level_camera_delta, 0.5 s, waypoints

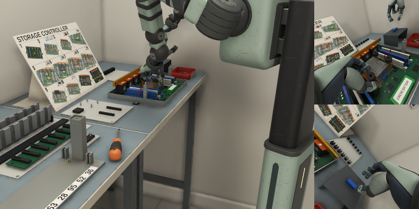R 19 347 1709, -1 100 1, -93 -1 35, 28, tips 12 19 104, 20 60 105, 5 59 105, -8 34 56. L -1 417 1390, 31 86 41, 79 1 -61, 35, tips 13 -15 105, 20 -63 106, 6 -63 105, -8 -34 55. Base. Camera 481, 1 36 93, 100 -2 0

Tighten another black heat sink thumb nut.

R500500500500500500501t500500500i500501500m500500500r500500500 L501503498499453499499t499499500i500500500m499500501r500500500 B500500500
